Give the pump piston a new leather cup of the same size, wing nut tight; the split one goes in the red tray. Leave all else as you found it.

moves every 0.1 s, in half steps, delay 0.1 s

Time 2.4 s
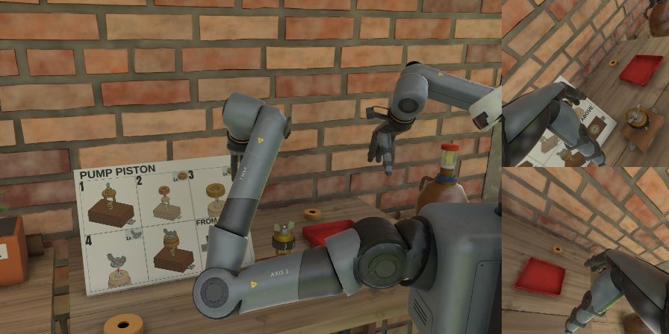C517 R585583538501600499496501600096t517487622i529606624m506607625r482607621e674552503 L499586504500600500504500400096t517513622i529394623m506393625r482393621e487615435

hold
B500500504
B500500515
B500500531
R496500498 L498500497 B500500547
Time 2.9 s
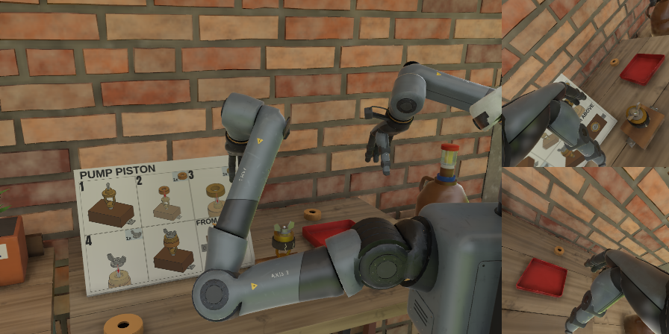C517 R582583537501600499493501600096t517487622i529606624m506607625r482607621e672552504 L497586501500600500507500400096t517513622i529394623m506393625r482393621e487615433

B500500558
B500500565
L499500498 B500500570
B500500572
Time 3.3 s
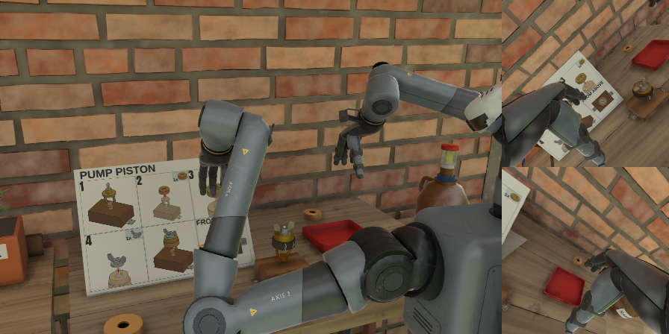C517 R560583529501600499476501597096t517487622i529606624m506607625r482607621e657552513 L482586479500600500524500403096t517513622i529394623m506393625r482393621e486615413

R499500498 B500500571
L499500498 B500500566
B500500558
R502498501 B500500546
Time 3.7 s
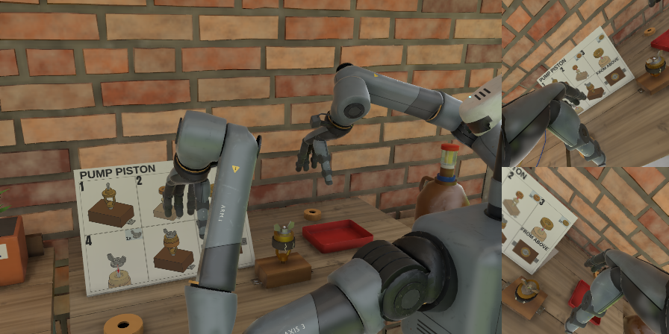C517 R537583516501600500456501590096t517487622i529606624m506607625r482607621e634552520 L471586450500600500544500410096t517513622i529394623m506393625r482393621e489615386

L503498503 B500500532
R505500503 B500500517
hold
R503500504 L503500504
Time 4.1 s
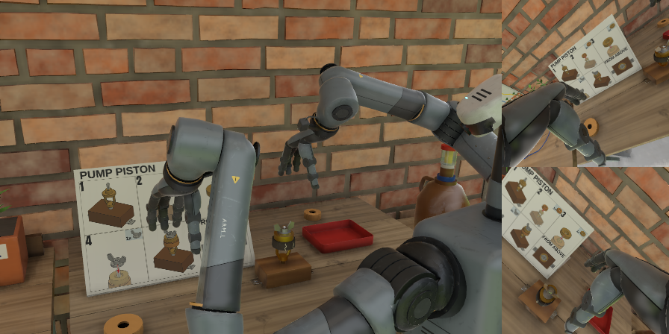C517 R529583509501600500448501586096t517487622i529606624m506607625r482607621e623552522 L469586438500600501552500414096t517513622i529394623m506393625r482393621e493615373

hold
hold
hold
E499500
E485500
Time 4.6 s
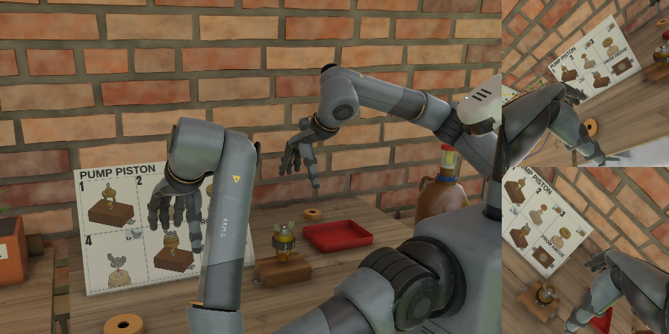C517 R529583510501600500449501586096t517487622i529606624m506607625r482607621e623552522 L469586439500600500551500414096t517513622i529394623m506393625r482393621e493615373

E457501
E423502
E394503
E378503
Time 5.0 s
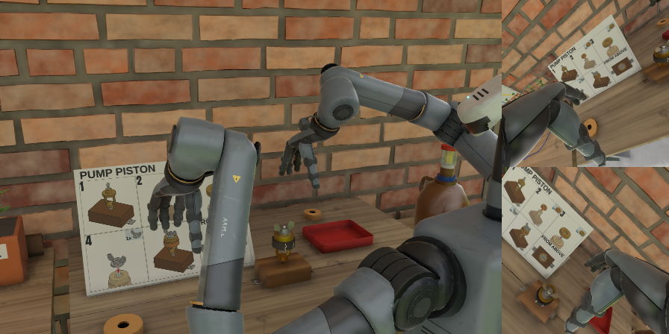C517 R529583510501600500449501586096t517487622i529606624m506607625r482607621e623552522 L469586439500600500551500414096t517513622i529394623m506393625r482393621e493615373

E378503
E395502
E426502
hold
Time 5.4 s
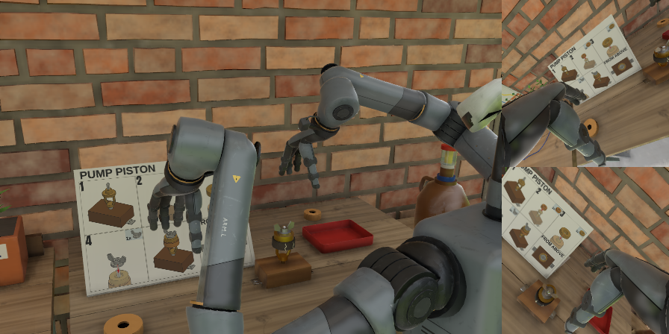C517 R529583510501600500449501586096t517487622i529606624m506607625r482607621e623552522 L469586439500600500551500414096t517513622i529394623m506393625r482393621e493615373

hold
hold
hold
hold
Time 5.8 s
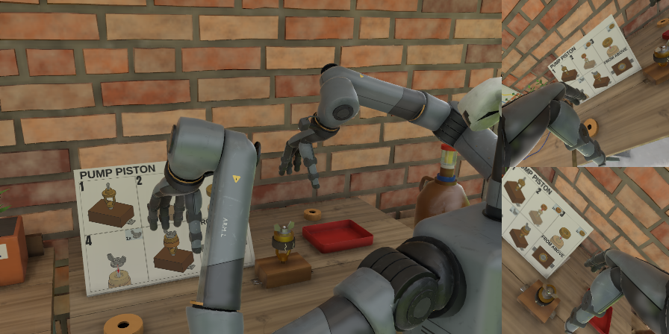C517 R529583510501600500449501586096t517487622i529606624m506607625r482607621e623552522 L469586439500600500551500414096t517513622i529394623m506393625r482393621e493615373

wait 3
Lr501508501
Lr503537497
Lr505562472
Lr504554453
Lr501526452
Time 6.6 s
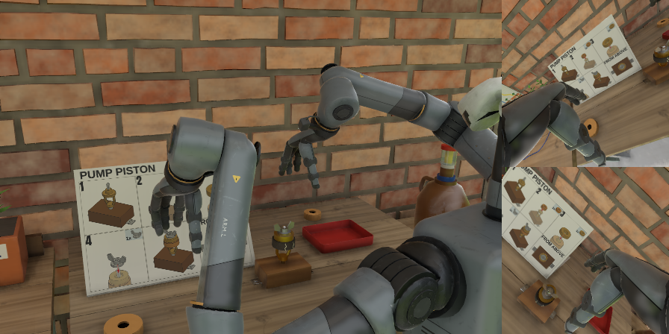C517 R529583510501600500449501586096t517487622i529606624m506607625r482607621e623552522 L469586439500600500551500414096t517513622i529394623m506393625r486434615e493615373

Lr500505473
hold
Lr500500497
R509506511 L510502514500506500500t500495501i499505501m500506500e500492493
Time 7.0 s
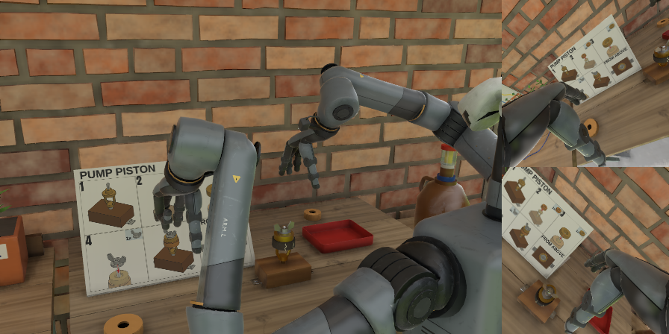C517 R529583510501600500449501586096t517487622i529606624m506607625r482607621e623552522 L469586439500600500551500414096t517513622i529394623m506393625r487460568e493615373

R527518532502500501500 L526506537500516500500t500489502i499511501m500511500e502476479
R545530556503500502500 L540508560500524500500t500486502i499511501m500512500e501456469
R557538569503500502500 L551512575500530500500t500489501i499512500m500512500e499442468
R560542573503500502500 L557514584500532500500i499511500m500512500e492446487
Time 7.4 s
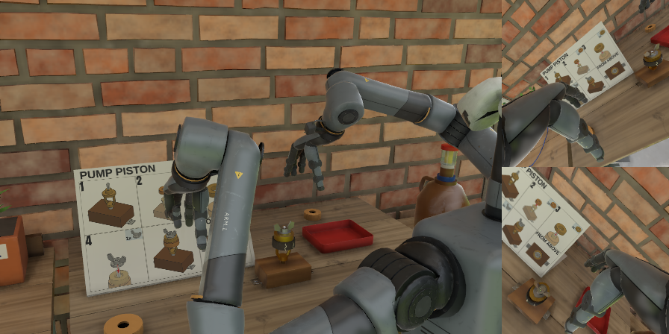C517 R534587516500600501449499586096t517487622i529606623m506607625r482607621e630555525 L474587446500600500542500409084t517504623i528405625m506403625r487460567e493610369

R560542573 L557516584503534499500i499511500m500512500
R552538566502500501500 L555514584503534499500t500497498i499509500m500510500
R543532555503500502500 L555514584501534498500t500492499i500504500m500505500e480452530
R529520536 L557514584503536499500t500490500i500503500m500503500e481448536
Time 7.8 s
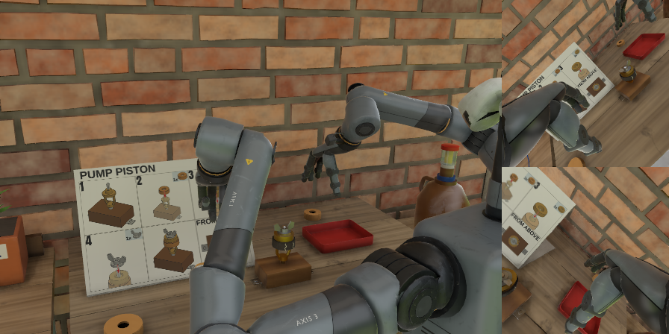C517 R547596532499600503448497586096t517487622i529606623m506607625r482607621e647561530 L486591465500600500518500402062t517497624i527418625m506418625r487460567e490598370

R513508516 L559516585503536499500t500498500i500502500m500502500e485438533
L554516581503532499500t500494500i500505499m500505499r500500498e487432542
L547514574503530499500t500496500i500501500m500501500r500500499e482468553
L546514571503530499500t500494500i500502500m500502500e473526585
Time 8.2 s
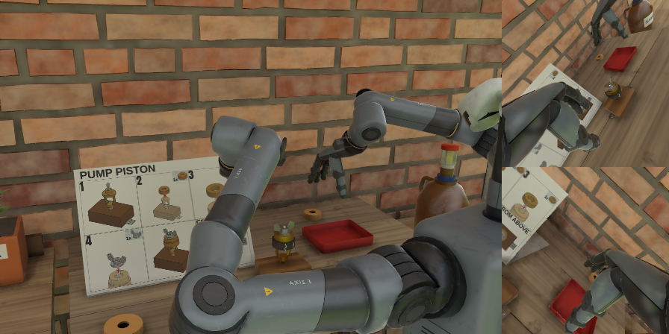C517 R551599537498600504448495586096t517487622i529606623m506607625r482607621e653563530 L497594481500600499495499400052t517490624i526421625m506421625r487460567e486583378

L551516579503532499500t500499500i500498500m500498500r500500501e472550608
L556518585503534499500
L559520585503534499500m500498500
L556520578502534501500
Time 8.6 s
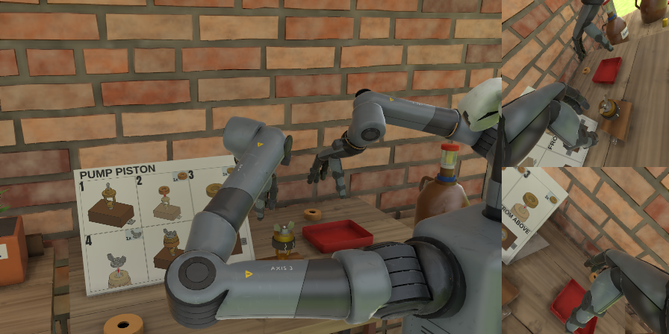C517 R551599537498600504448495586096t517487622i529606623m506607625r482607621e652563530 L509598500500600499469500405047t517485624i526422624m506422624r487460566e481590400

L545522563502528501500
L530522546503520499500
L516514523503510499500
hold
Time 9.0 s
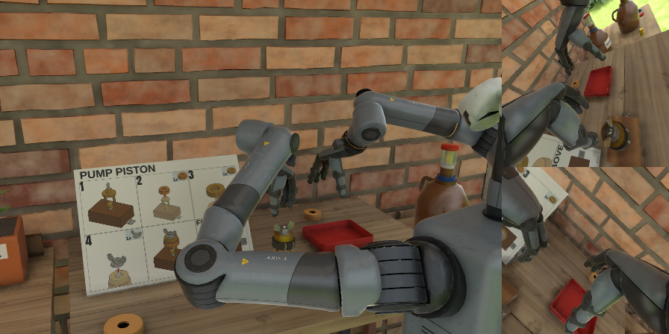C517 R551599537498600504449495586096t517487622i529606623m506607625r482607621e652563530 L519603514500600500450500414048t517485624i526421624m506421624r487460567e482595418

hold
L498498499500500500500
hold
hold
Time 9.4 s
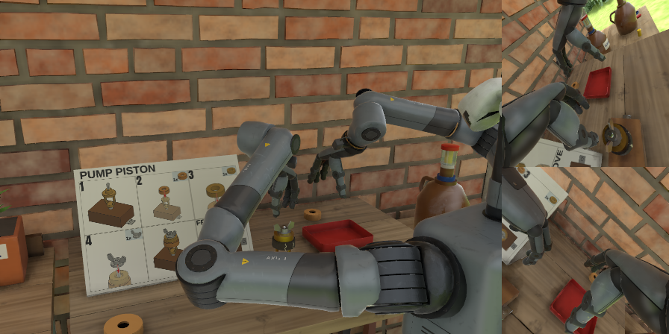C517 R551599537498600504449495586096t517487622i529606623m506607625r482607621e652563530 L519603514500600500449500414048t517485624i526421624m506421624r487460567e483595419

L502510501
L503518499
L501522498
L500522500
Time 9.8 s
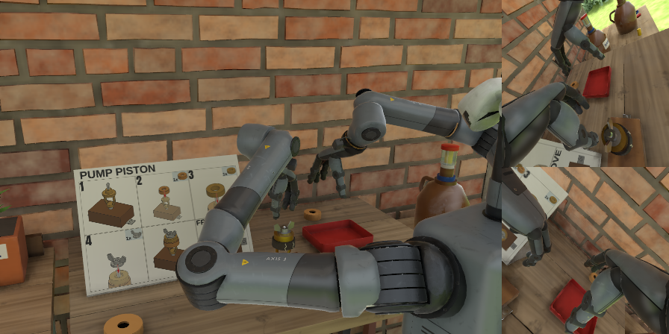C517 R551599537498600504449495586096t517487622i529606623m506607625r482607621e652563530 L519605515500600500449500414048t517485624i526421624m506421624r487460567e483596418

L500518500
L499512497
L496506492
L491502485
